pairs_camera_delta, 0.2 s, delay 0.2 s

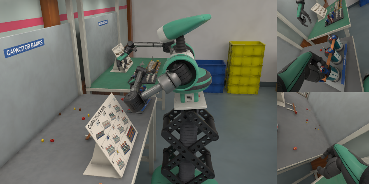R -140 -197 2105, 1 93 36, -85 20 -48, 16, tips 15 25 124, 15 69 125, 6 44 74, -10 40 66, -21 39 59. L -3 5 1791, 4 93 36, 42 32 -85, 1, tips 4 -35 124, 27 -56 126, 6 -45 69, -10 -42 62, -22 -41 56. Base. Camera 784, -3 -93 -36

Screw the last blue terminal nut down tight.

R: position x=+0 y=+0 z=+0 grip=+1 thumb thumb_x=+0 thumb_y=+0 thumb_z=+0 index index_x=+0 index_y=+0 index_z=+0 middle middle_x=+0 middle_y=+0 middle_z=+0 ring ring_x=+0 ring_y=+0 ring_z=-1 little little_x=+0 little_y=+0 little_z=+0 | L: position x=+0 y=+0 z=+1 grip=+10 thumb thumb_x=+3 thumb_y=+7 thumb_z=+0 index index_x=-4 index_y=-9 index_z=+0 middle middle_x=+0 middle_y=+0 middle_z=-1 ring ring_x=+0 ring_y=+0 ring_z=+0 little little_x=+0 little_y=+0 little_z=+0 | base forward=+0 left=+0 turn_left=+0.0
